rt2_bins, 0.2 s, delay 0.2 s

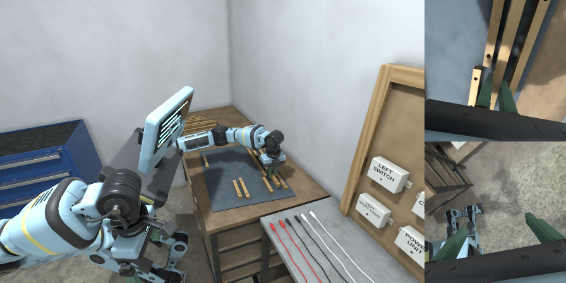R 272 -418 283, 0 0 -100, 0 -100 0, 110. L 664 178 42, 0 0 -100, 97 25 0, 14. Base. Camera 486 -699 759, -11 86 -50, 99 8 -8

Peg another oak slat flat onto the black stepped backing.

0 128 128 128 128 128 128 0 103 156 130 128 127 110 255 128 128 128
